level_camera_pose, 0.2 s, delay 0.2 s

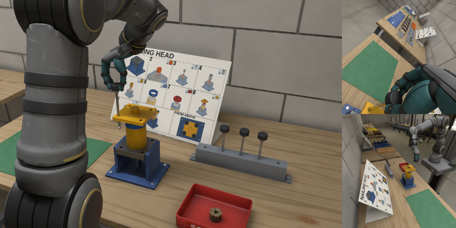R -140 315 746, 0 100 -1, -82 0 57, 20, tips 13 22 104, 20 55 105, 5 55 105. Base. Camera 605, 0 47 88, 100 0 0
R465579436500600499418500557020t500500500i500500500m500500500 B500500500

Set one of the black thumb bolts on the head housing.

R465593436500600499418500557006t502518494i499490497m500492497
